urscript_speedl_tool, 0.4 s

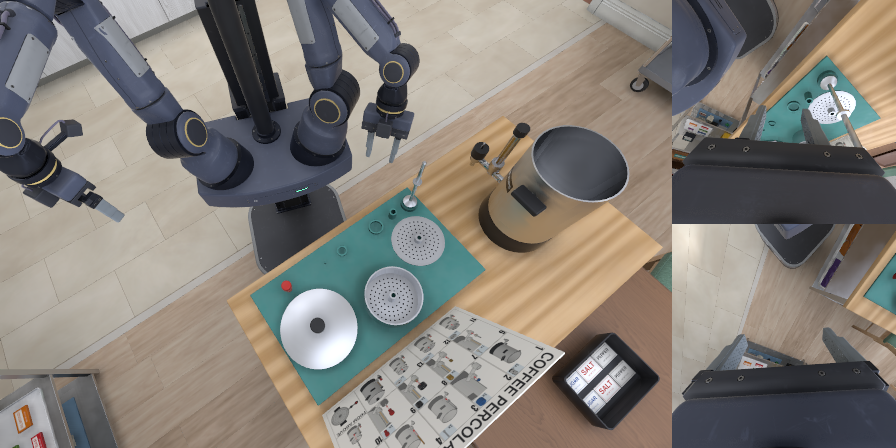R -515 578 305, 0 100 0, 91 0 -41, 110. L 91 697 501, -10 95 -29, 95 0 -32, 50. Base. Camera 872, -3 91 40, 100 3 0

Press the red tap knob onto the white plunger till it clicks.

speedl(in_tool([0.000, -0.001, 0.000, 0.00, 0.00, 0.00]), a=5) # right
rq_move(0) # right
speedl(in_tool([-0.204, -0.159, 0.084, -0.09, 0.11, -0.28]), a=5) # left
rq_move(139) # left
set_base([0.000, 0.000, 0.000])
